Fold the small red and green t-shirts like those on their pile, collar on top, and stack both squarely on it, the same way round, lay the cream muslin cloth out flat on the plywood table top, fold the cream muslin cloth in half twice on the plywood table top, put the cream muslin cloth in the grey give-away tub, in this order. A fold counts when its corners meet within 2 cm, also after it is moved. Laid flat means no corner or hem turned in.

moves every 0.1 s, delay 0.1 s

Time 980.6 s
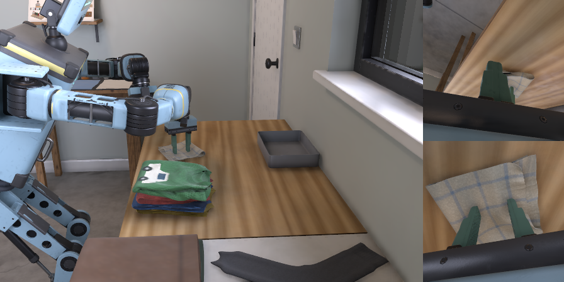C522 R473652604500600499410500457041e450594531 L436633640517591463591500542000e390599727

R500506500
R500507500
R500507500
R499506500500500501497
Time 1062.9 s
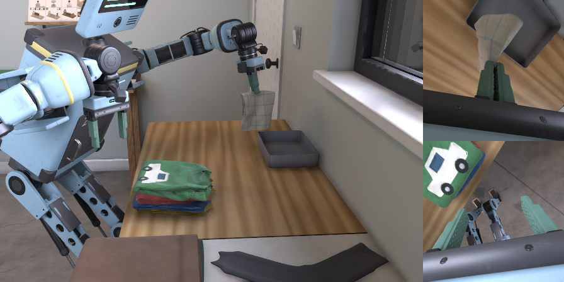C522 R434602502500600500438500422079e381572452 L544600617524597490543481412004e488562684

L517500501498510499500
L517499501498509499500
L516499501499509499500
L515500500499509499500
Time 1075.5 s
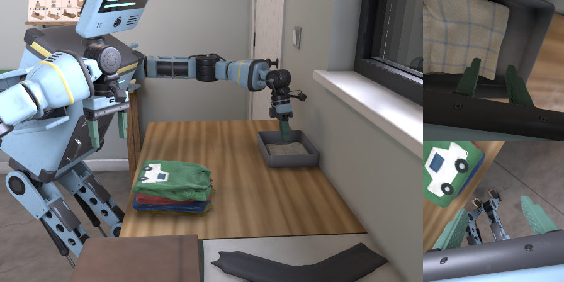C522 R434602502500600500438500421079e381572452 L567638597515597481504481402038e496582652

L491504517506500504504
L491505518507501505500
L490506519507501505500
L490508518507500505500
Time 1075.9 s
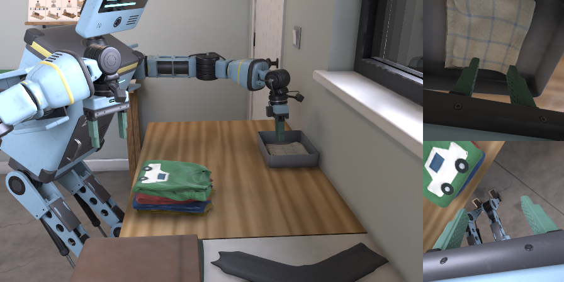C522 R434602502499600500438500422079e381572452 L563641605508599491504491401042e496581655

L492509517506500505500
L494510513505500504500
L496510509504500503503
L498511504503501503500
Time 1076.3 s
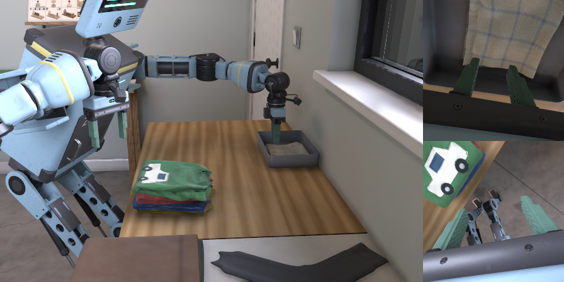C522 R434602502499600500438500422079e381572452 L561645611502600499505499400045e496583655

L499512501
L499508500500500501500
hold
hold
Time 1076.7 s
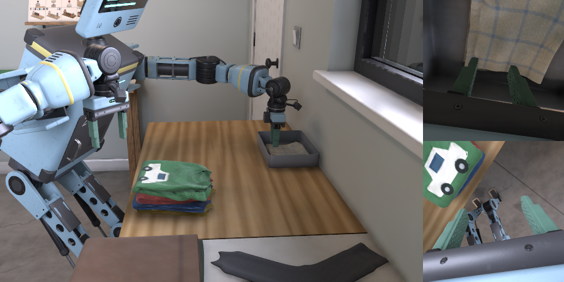C522 R434602502499600500438500422079e381572452 L560648611500600500504500400045e496584654

hold
L500500500
L500502500
L500505500
L500506500
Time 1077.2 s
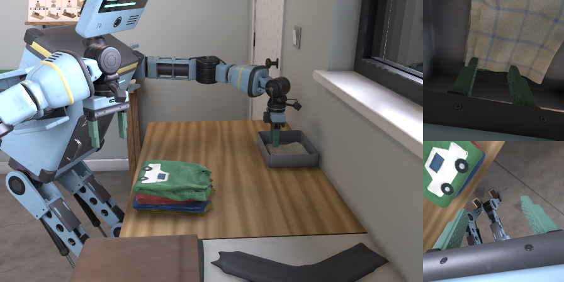C522 R434602502500600500438500422079e381572452 L560649611500600500504500400045e496585654

L500506500
L500506500
L499506500
L499506500
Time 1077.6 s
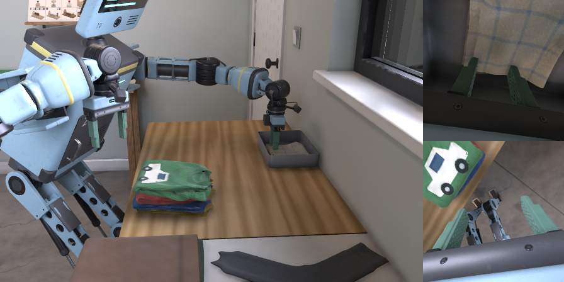C522 R434602502499600500438500422079e381572452 L560651611500600500504500400045e496586654

L500506500
L500505500
L500504500
hold
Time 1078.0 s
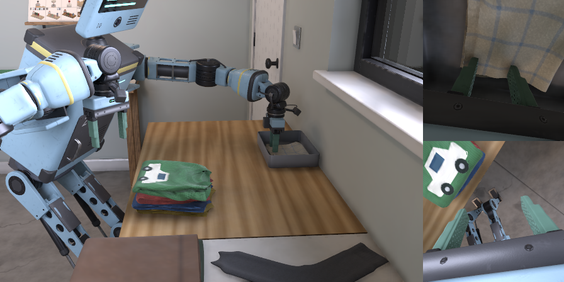C522 R434602502499600500438500422079e381572452 L560653611500600500504500400045e496587653

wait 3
L500501500
L500502500
L500502500
L500502500500500500497
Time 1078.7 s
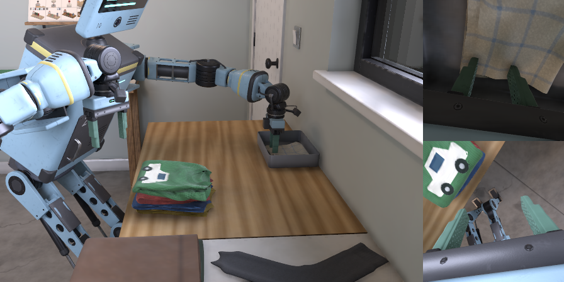C522 R434602502500600500438500422079e381572452 L560654611500600500504500400045e496588653

hold
L500502500
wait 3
L500502500500500500503
hold
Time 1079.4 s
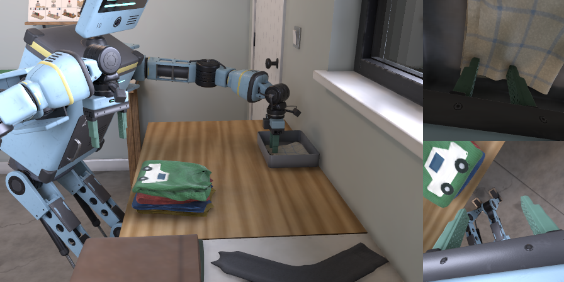C522 R434602502500600500438500422079e381572452 L560654611500600500504500400042e496588653

hold
L500503500500500500495
L500502501
L500502502500500501494
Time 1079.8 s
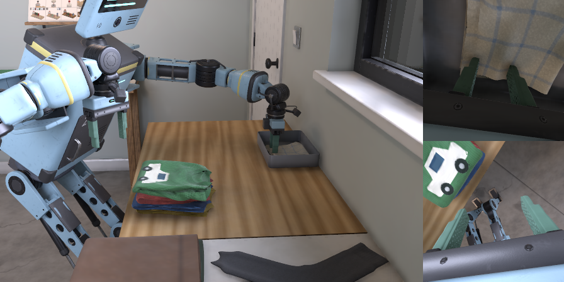C522 R434602502500600500438500422079e381572452 L560654611501600500504500400040e496588653

hold
L499502501
L500502502500500500497
L500502503500500500494
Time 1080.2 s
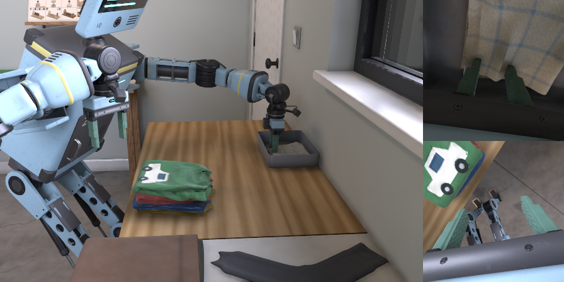C522 R434602502500600500438500422079e381572452 L560654612500600500504500400031e496588653

L500502503
hold
L500502502
hold
hold
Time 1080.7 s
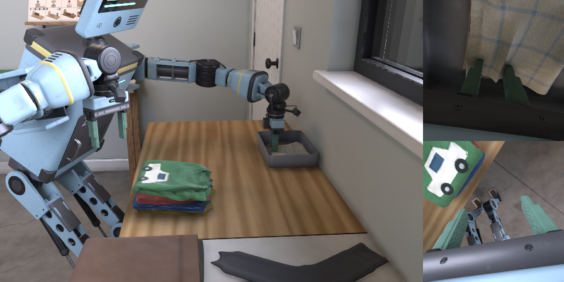C522 R434602501500600500438500422079e381572452 L560654612500600500504500400031e496588654

L500503501500500500504
L500502502
L500502503500499500503
hold
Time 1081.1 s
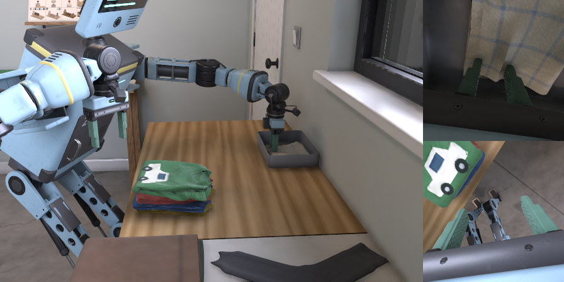C522 R434602501500600500438500422079e381572452 L560654613500600500504500400037e496588655

L500503503500500500503
hold
L500502503500500500504
L500502503
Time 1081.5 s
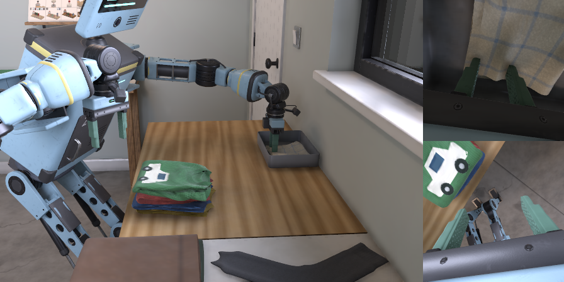C522 R434602501500600500438500422079e381572452 L560654613500600500504500400044e496587655

L500503504
hold
L500502502
hold
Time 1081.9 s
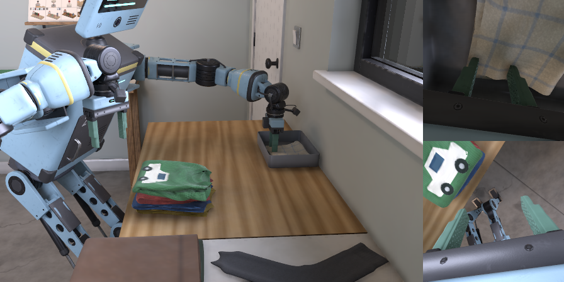C522 R434602501500600500438500422079e381572452 L560654614500600500504500400044e496587656

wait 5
L500503501
hold
hold
L500497502
L500492501500500501500
L500487500
L500484499
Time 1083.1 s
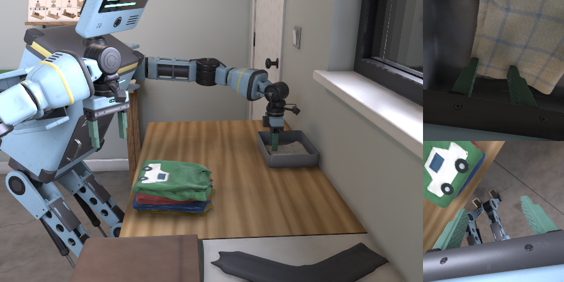C522 R434602502499600500438500421079e381572452 L560652614500600500505500400044e496586656

L501483497
L501483493500500500503
L501483490499500500500
L501483490498500499500
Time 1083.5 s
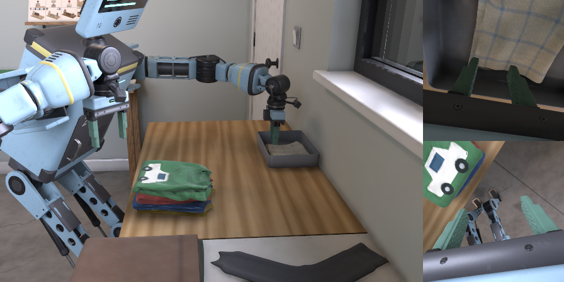C522 R434602502499600500438500422079e381572452 L560645612500600500505500400047e496583655

L501485490498500497500
L501487489497500497503
L501489490496500497500
L500491491497500498500
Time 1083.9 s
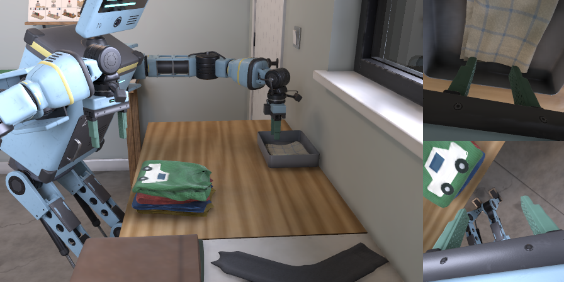C522 R434602502500600500438500422079e381572452 L561638607503600495505495400050e496580655

L500495495
hold
hold
hold
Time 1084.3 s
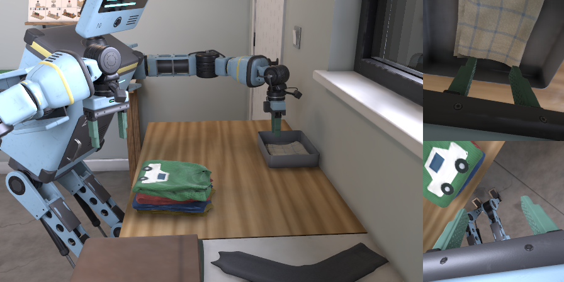C522 R434602501499600500438500421079e381572452 L561636605505600494504493400050e496579655

L498490502500500499504
L495481503500500499509
L493475505500500499500
L491477506500500499504
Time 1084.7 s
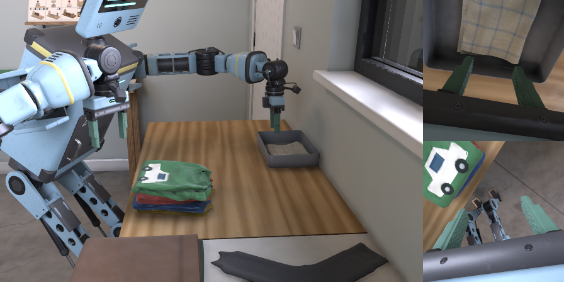C522 R434602502500600500438500422079e381572452 L559630607506600494504493400059e496576659

L489477508500499499500
L486480510500499500503
L483481512501498500500
L479482515501497500504
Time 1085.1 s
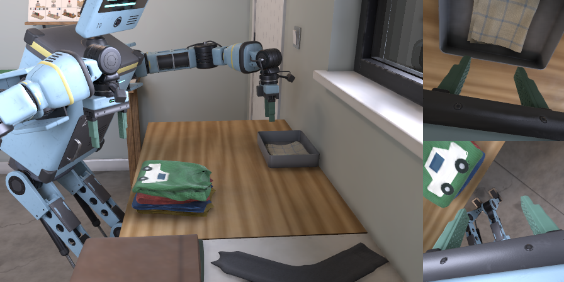C522 R434602502499600500438500422079e381572452 L552620611507600494507494400070e495572668

L474482518501497500500
L471483521502498501503
L469485522502498501500e488489531
L468487523501497501503e487493532
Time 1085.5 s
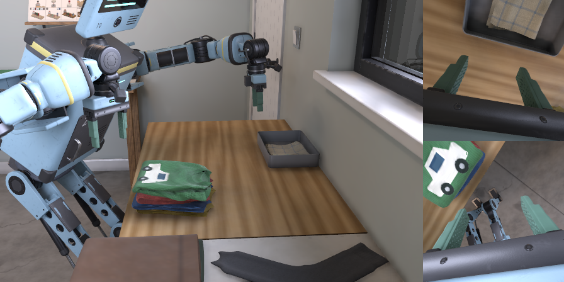C522 R434602502499600500438500422079e381572452 L541613619507600496510495401073e490568682

L468489524501497501500e486496531
L469491524501497501500
L470493524502498501500
L471493524501498501504
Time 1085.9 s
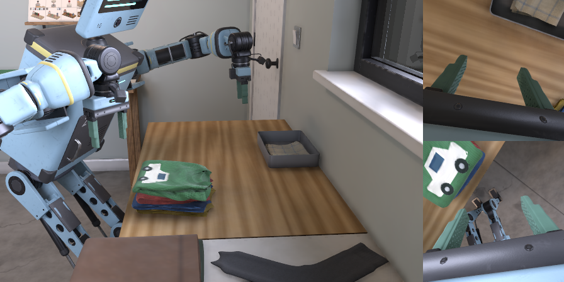C522 R434602502500600500438500422079e381572452 L527609629507600498514497401076e484567695

L471495523501498501500
L471494523501498501500
L473495523501498501500
L474496523501498501503
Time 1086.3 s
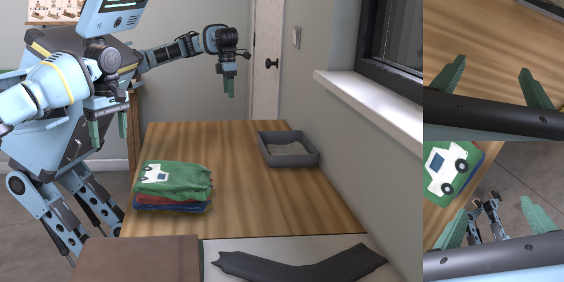C522 R434602502500600500438500422079e381572452 L515607639506600499518498402080e476568707

L475497521501498501500e481500521
L476497520501498501500
L478498519
L479499519501499501500
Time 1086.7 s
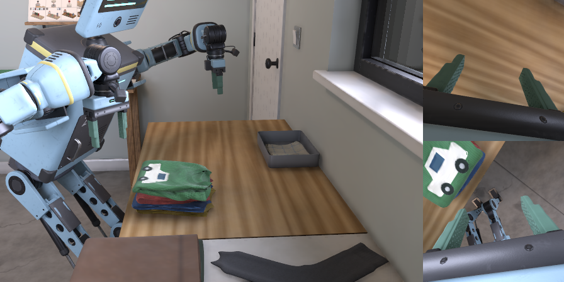C522 R434602502499600500438500422079e381572452 L505605648506600500520499402083e468569715

L481499518501498501500
L484499515501498501503
L490500509
L497500503500500500500
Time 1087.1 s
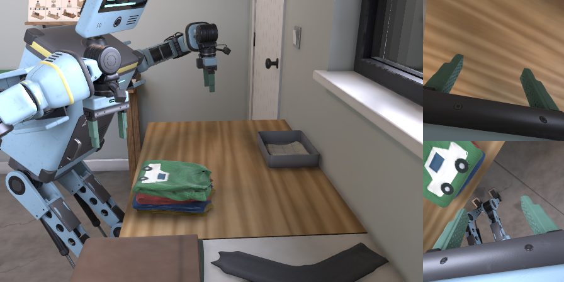C522 R434602502500600500438500422079e381572452 L498605655505600501522500403086e462571720

hold
hold
hold
hold
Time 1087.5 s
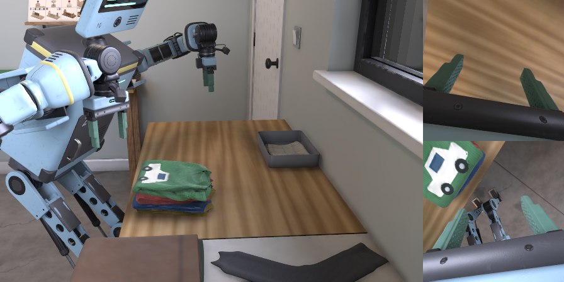C522 R434602502499600500438500422079e381572452 L498605655505600501522500402086e462571720

hold
hold
hold
hold
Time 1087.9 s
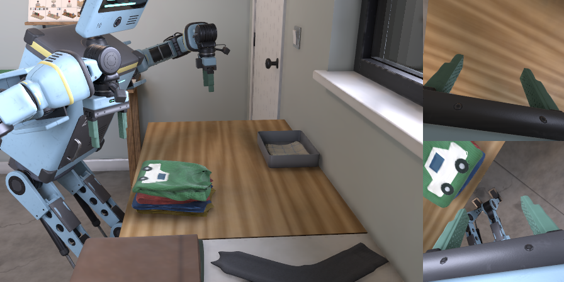C522 R434602502500600500438500422079e381572452 L498605655505600501522500402086e462571720

hold
hold
hold
hold
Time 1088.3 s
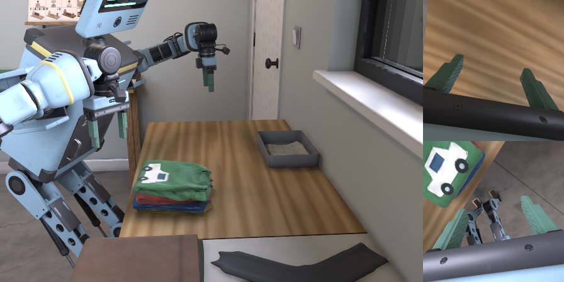C522 R434602502500600500438500422079e381572452 L498605655505600501522500402086e462571720

done
